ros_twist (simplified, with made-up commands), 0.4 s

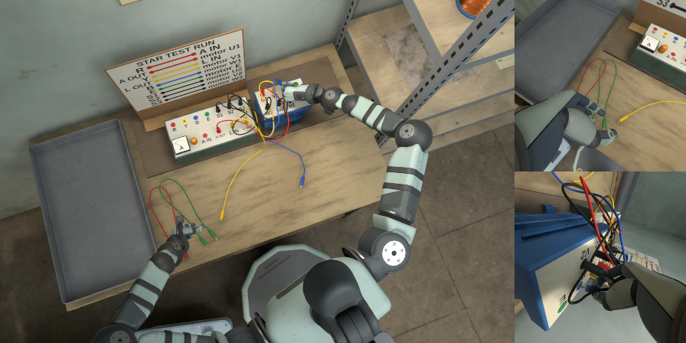R 654 -358 1004, 80 -23 -56, 26 97 -4, 0, tips 12 41 101, 20 39 102, 6 38 52, -8 36 47. L 428 152 1012, -7 -75 -65, -57 -51 65, 17, tips 13 -19 104, 13 -60 105, 5 -37 62, -8 -34 56. Base. Camera 209 72 2268, 20 -13 -97, -57 -82 0

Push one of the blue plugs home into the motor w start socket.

right_twist: {linear: {x: 0.000, y: -0.001, z: -0.002}, angular: {x: 0.00, y: 0.00, z: 0.00}}
right_gripper: {position: 0.000}
right_thumb: {thumb_x: -0.001, thumb_y: -0.004, thumb_z: 0.003}
right_index: {index_x: 0.001, index_y: 0.005, index_z: 0.003}
right_middle: {middle_x: 0.000, middle_y: 0.000, middle_z: 0.000}
right_ring: {ring_x: 0.000, ring_y: 0.000, ring_z: 0.000}
left_twist: {linear: {x: 0.001, y: -0.001, z: 0.000}, angular: {x: 0.00, y: 0.00, z: 0.00}}
left_gripper: {position: 0.017}
left_thumb: {thumb_x: 0.000, thumb_y: 0.000, thumb_z: 0.000}
left_index: {index_x: 0.000, index_y: 0.000, index_z: 0.000}
left_middle: {middle_x: 0.000, middle_y: 0.000, middle_z: 0.000}
left_ring: {ring_x: 0.000, ring_y: 0.000, ring_z: 0.000}
cmd_vel: {linear: {x: 0.000, y: 0.000}, angular: {z: 0.000}}
